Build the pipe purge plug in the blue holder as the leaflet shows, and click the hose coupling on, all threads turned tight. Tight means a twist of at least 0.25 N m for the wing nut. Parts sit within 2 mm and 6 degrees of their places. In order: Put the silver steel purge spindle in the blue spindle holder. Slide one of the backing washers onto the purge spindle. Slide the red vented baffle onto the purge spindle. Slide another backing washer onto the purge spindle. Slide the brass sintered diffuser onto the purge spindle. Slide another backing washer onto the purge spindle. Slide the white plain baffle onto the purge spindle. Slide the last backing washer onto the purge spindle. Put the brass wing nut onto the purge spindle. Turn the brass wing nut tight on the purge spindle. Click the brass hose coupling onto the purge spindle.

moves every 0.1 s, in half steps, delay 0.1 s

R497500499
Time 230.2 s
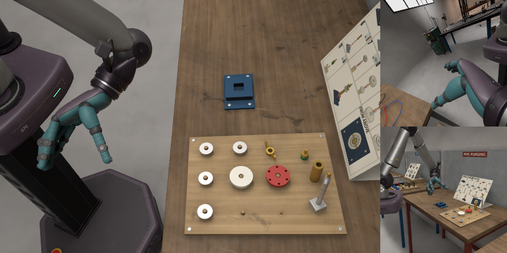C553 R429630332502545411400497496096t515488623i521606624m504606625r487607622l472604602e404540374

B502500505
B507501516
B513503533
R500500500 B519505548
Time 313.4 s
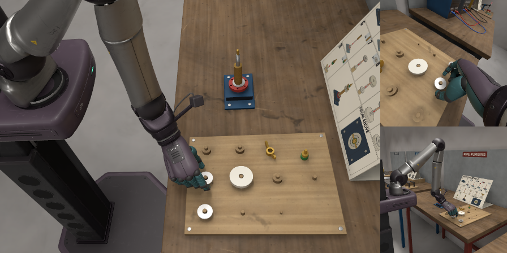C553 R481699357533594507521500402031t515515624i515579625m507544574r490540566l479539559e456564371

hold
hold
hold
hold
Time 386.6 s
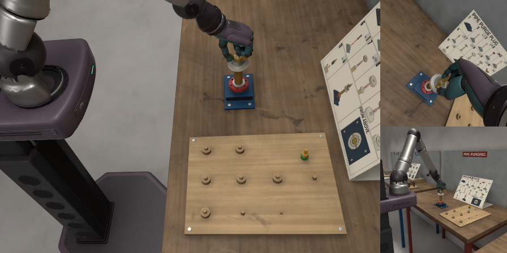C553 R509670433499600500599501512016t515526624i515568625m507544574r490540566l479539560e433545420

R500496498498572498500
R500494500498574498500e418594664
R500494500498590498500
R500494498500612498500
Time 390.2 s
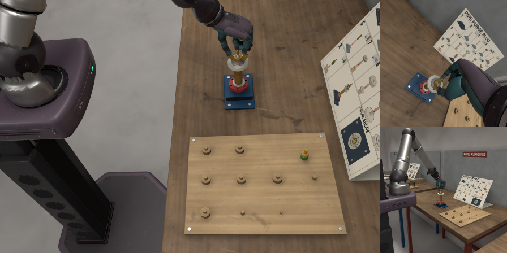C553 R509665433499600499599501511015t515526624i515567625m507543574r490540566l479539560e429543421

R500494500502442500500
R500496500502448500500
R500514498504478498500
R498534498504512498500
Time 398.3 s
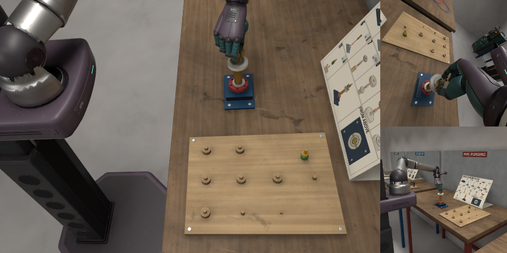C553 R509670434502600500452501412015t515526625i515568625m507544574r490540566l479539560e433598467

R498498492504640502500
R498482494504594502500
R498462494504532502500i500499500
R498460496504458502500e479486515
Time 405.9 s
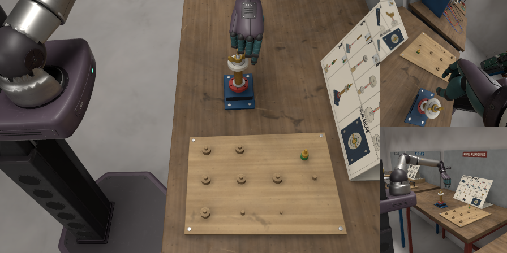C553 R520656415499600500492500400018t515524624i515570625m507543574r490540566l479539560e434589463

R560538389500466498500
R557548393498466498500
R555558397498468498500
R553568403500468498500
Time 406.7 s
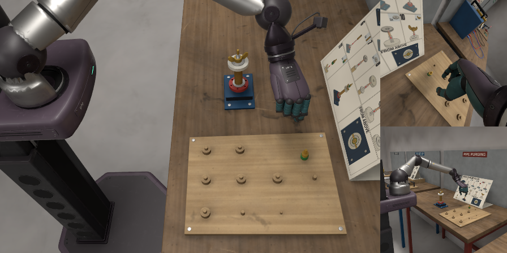C553 R539673381499600500529500404018t515524624i515570625m507543574r490540566l479539560e455593447

R531560439500480498500
R520538459
R509520478
hold
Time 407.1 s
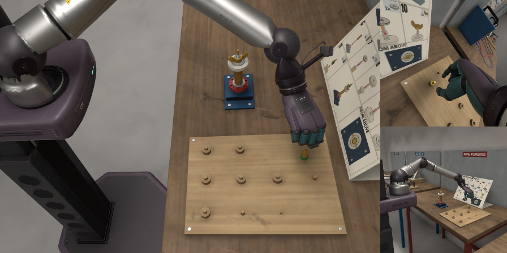C553 R545683371499600500540500408018t515524624i515570625m507543574r490540566l479539560e462598438

R498502498
hold
hold
hold
R498512498t500501500i500498500
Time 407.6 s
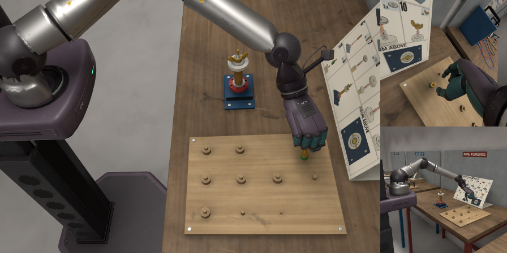C553 R546685369500600500541500409018t515524624i515570625m507543574r490540566l479539560e463598437

R498528498t500504499i500496499r500500499
R498542498t500504500i500496500r499500500
R498546498i500497500
R500540498t500506499i501493499m500500497r500500498l500500498
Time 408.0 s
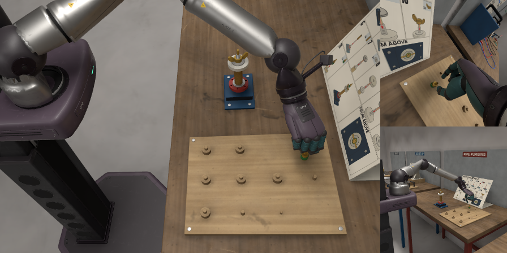C553 R546690369500600500541500409013t515527624i515566625m507543574r490540566l479539560e464601437

R498534498t500499500i500499500m499500500r501500500l501500500
R498522498t500504499i500495499m499500500r500500499l500500499
R496514498t500499500i500501500m500500502r500500501l500500501
R498506498t500504499i500496499m500500499r500500499l500500499
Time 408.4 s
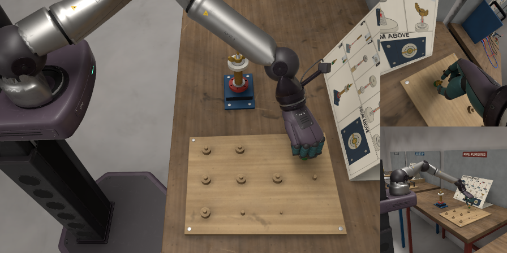C553 R546696369500600500541500409008t515530623i516562625m506543573r490540565l479539559e465605437

Rt499497501i499504501m500500501r500500501l500500501
hold
hold
hold
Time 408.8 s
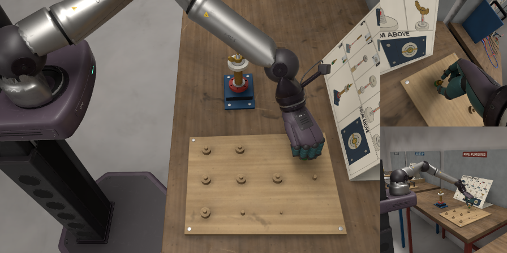C553 R546696369500600500541500409011t515528624i515565625m506543574r490540566l478539560e465605437

Rt500505500i500495500
hold
Ri500495500
Rt500504500i501495500
Ri501495500
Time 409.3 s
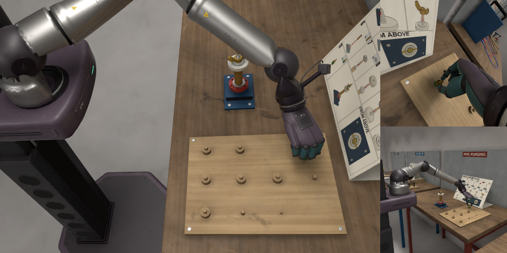C553 R546696369500600500541500409005t515533624i515561626m506543574r490540566l478539560e465605437

Rt500503500i501495500
Rt500504500i500495500
Ri500498500
Rt500501500i500496499
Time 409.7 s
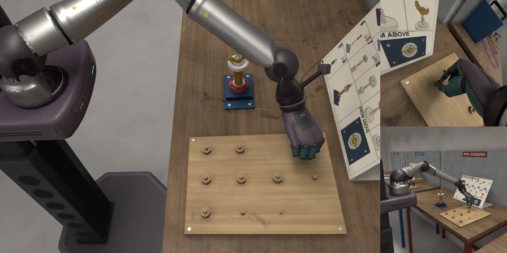C553 R546696369500600500541500409000t515536624i516556626m506543574r490540566l478539560e465605437

Rt501505498i502492497m500500498r500500498l501500498
Rt501508497i502490496m500500497r500500497
Ri501492497m500500497l501501497
Rt501510497i501492497m500500497r500500497
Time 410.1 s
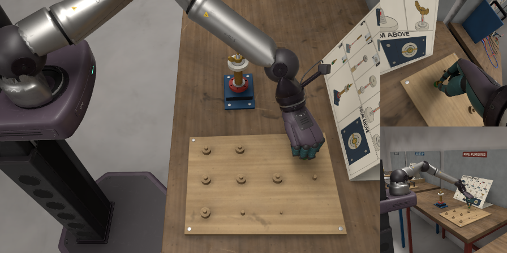C553 R546696369500600500541500409000t515536624i517554625m506543573r490540564l479539558e465605437

Rm500500497r500500497l501500498
R498494498m500500497r500500497l500500498
R498486498
R496466502500498500500m500500497r500500497l500500498
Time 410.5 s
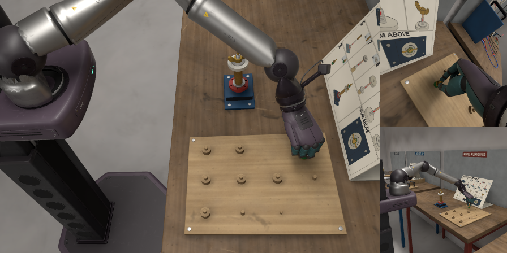C553 R546696369500600500541500409000t515536624i516554625m506544569r490540561l479540555e465605437

R492444510
R481424529500496500500m500500497r500501497l500501498
R463416556500494500500
R450414580500492500500m500501497l500501498
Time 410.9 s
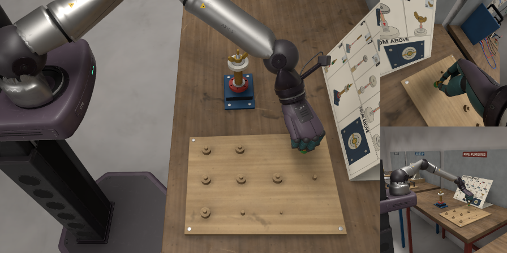C553 R545689371500600500542500409000t515536624i517554625m506544566r490540558l479540553e463600438

R441416593500492500500e420434570
R439418597500492500500r500501499l500501499e414440568
R437420599502492502500e409444563
R437420599502490502500
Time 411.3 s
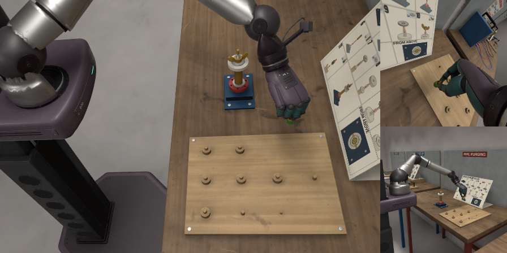C553 R536675385501600500546499411000t515536624i517554625m506545563r490541557l478541551e450588449

R437418599500490502500r499502499
R437424601500490500500
R435432605500490500500
R433446607500492500500
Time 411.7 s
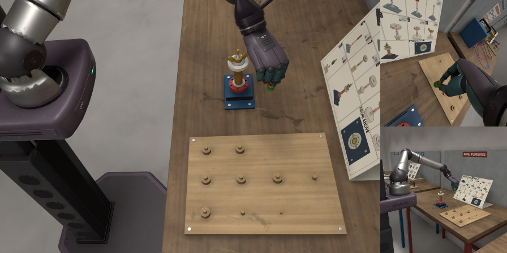C553 R526661403500600500551500414000t515536624i517554625m506545563r490543556l478542551e433578459

R430462611500492502500
R437476601500492502500
R446486585
R461494558500496500500
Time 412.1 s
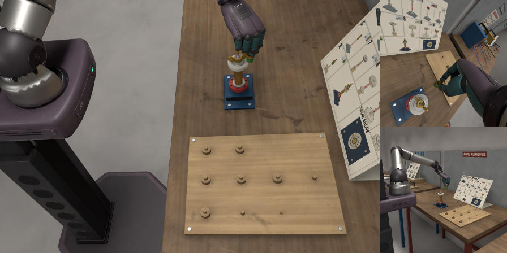C553 R515654421500600500555500417000t515536624i517554625m506545563r490543556l478542551e416574465

hold
R492498510
hold
hold
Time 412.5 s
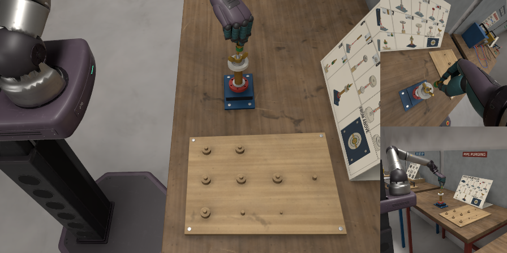C553 R510653429500600499557499418000t515536624i517554625m506545563r490543556l478542551e410574467

hold
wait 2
R496502508
R493506518
R491510522
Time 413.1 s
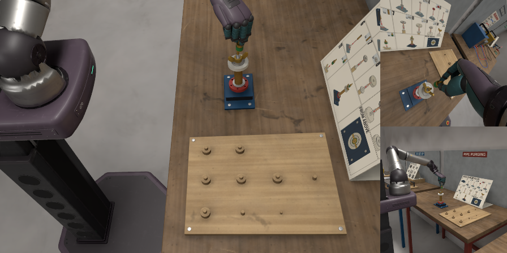C553 R510653429500600500557500418000t515536624i517554625m506545563r490543556l478542551e410574467

R491510518e494514510
R494510508e496512508
R496510502t503509498i501492498e500512506
R498510500e502508504
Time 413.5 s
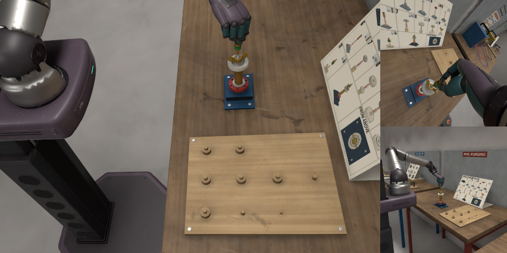C553 R509655432500600499557500418000t515537624i517554625m506545563r490543556l478542551e408576468

R498508498e502506504
R498506498e502504502
R498502498e502504502
Re500502500
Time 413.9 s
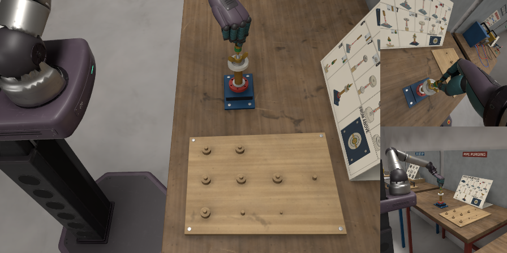C553 R509657432500600500557500418000t516537624i516555626m506545563r490543556l478542551e408577469

Rt500508497
hold
hold
R498506498t500504499i501494498m500500501r500499501l501500501
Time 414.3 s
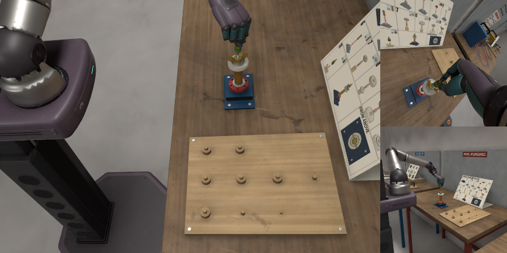C553 R510657432500600500557500418000t516537624i516555626m506545563r490543556l478542551e409577469

R496514498i501495498m500500503r500499503l501499502
R496520498r500499503
R496522498m500499503r500499503l500499502
R498526498t501506498i501494498
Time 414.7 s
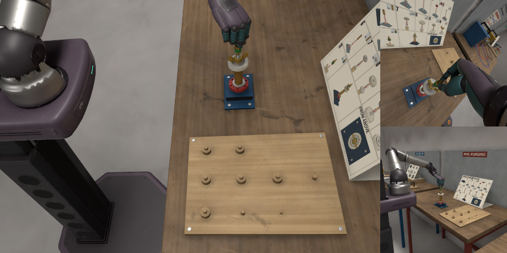C553 R509658432500600500557500418000t515536624i516555626m506545566r490542559l478541553e409578469

R498526498t501507498i501493498r500500501
R498528498t501508498i501492498m500501499r500501499l501500499
R498528498t501509497i501492497m500501498r500501498
R498526498i501490497m500501497r500501497l500501498
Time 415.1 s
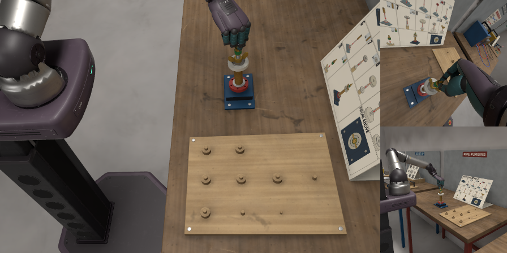C553 R509661432501600500557499418000t514536624i516554626m506544566r490542559l478541553e409579469

hold
R498512498m500500498
R498504498
R498498500
R498494498
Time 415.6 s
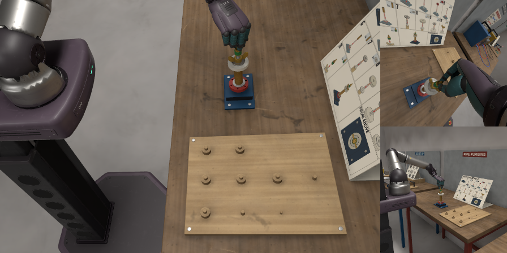C553 R510661432501600500557499418000t514535624i516553626m506545563r490543557l478542552e410579469

R498494498
Rt502509498r500501499l500500499
Rt501508498i501493497
Rt501505499i501495498m500500501r500500501l501500500
Ri501496498m500499502r500499502l501499502
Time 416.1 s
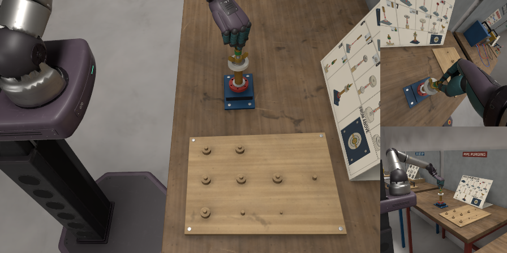C553 R509660432500600500557500418000t514535624i516553626m506545563r490543556l478542551e409578469

Rt501505499m500499503r500498503l501499503
Rm500499503
hold
hold
Re502488494
